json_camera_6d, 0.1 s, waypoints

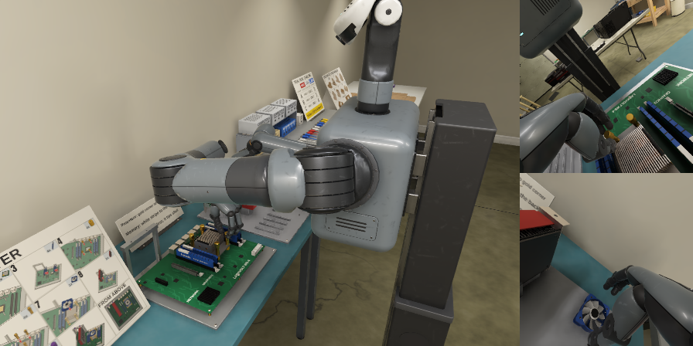R -83 16 1481, 0 91 42, -89 -19 41, 76, tips 17 0 123, 28 93 125, 6 93 125, -13 41 67. L -103 174 1082, -1 91 42, -87 -21 44, 15, tips 16 -30 123, 25 -61 125, 6 -62 124, -14 -42 56. Base. Camera 702, 0 -90 -43
{"right": {"position": [-0.083, 0.016, 1.481], "rotation": [-0.450, 0.376, -0.810, -0.893, -0.189, 0.408], "gripper": 0.076, "thumb": [0.017, 0.000, 0.123], "index": [0.028, 0.093, 0.125], "middle": [0.006, 0.093, 0.125], "ring": [-0.013, 0.041, 0.067]}, "left": {"position": [-0.103, 0.174, 1.082], "rotation": [-0.487, 0.366, -0.793, -0.874, -0.211, 0.439], "gripper": 0.015, "thumb": [0.016, -0.030, 0.123], "index": [0.025, -0.061, 0.125], "middle": [0.006, -0.062, 0.124], "ring": [-0.014, -0.042, 0.056]}, "base": [0.000, 0.000, 0.000]}

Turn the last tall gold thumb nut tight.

{"right": {"position": [-0.083, 0.016, 1.481], "rotation": [-0.453, 0.377, -0.808, -0.892, -0.194, 0.409], "gripper": 0.075, "thumb": [0.016, 0.000, 0.124], "index": [0.028, 0.093, 0.125], "middle": [0.006, 0.093, 0.125], "ring": [-0.013, 0.041, 0.067]}, "left": {"position": [-0.100, 0.175, 1.081], "rotation": [0.166, 0.418, -0.893, -0.986, 0.070, -0.151], "gripper": 0.017, "thumb": [0.017, -0.030, 0.123], "index": [0.025, -0.064, 0.125], "middle": [0.006, -0.064, 0.124], "ring": [-0.013, -0.040, 0.063]}, "base": [0.000, 0.000, -0.001]}
